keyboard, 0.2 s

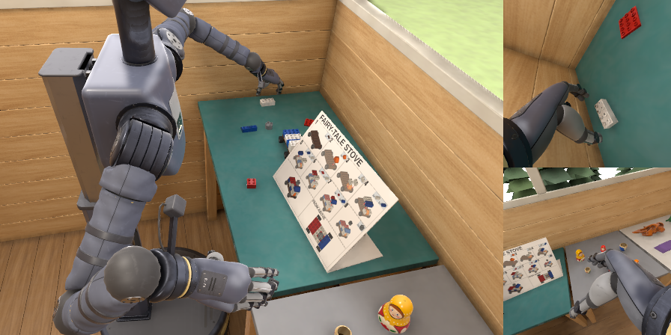R 12 580 384, 24 71 66, 94 0 -35, 96, tips 15 -12 123, 21 106 124, 4 106 125, -13 107 122, -28 104 102. L 121 878 1494, -11 93 36, -96 0 -28, 80, tips 15 1 124, 23 -94 125, 6 -94 125, -10 -40 66, -22 -39 59. Base. Camera 1723, 3 67 74, 100 -5 0

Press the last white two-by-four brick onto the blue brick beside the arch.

L> d1 f7 x1
